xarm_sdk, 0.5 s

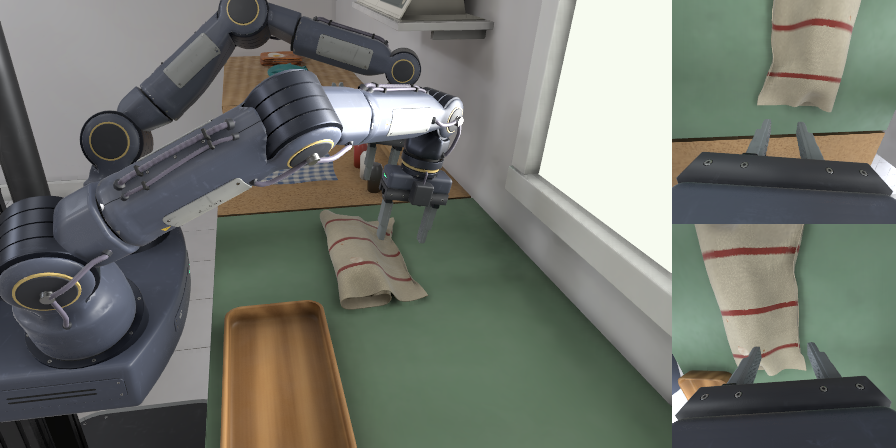R 569 -12 85, -17 0 -98, 98 -1 -17, 66. L 572 192 114, -17 0 -99, -99 1 17, 36. Base. Camera 320 -768 538, 15 86 -48, 99 -16 1
right.set_servo_cartesian([568.5, -12.0, 85.4, -170.0, 0.4, 89.3])
right.set_gripper_position(512)
left.set_servo_cartesian([571.9, 191.6, 113.7, 170.2, -0.1, -90.6])
left.set_gripper_position(278)
base.move(0.0, 0.0, 0.0)

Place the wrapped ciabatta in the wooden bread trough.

right.set_servo_cartesian([495.6, 43.7, 86.2, -178.4, 0.0, 89.2])
right.set_gripper_position(847)
left.set_servo_cartesian([499.7, 261.5, 172.2, 178.7, -0.1, -90.6])
left.set_gripper_position(841)
base.move(-0.1, -0.2, 0.0)
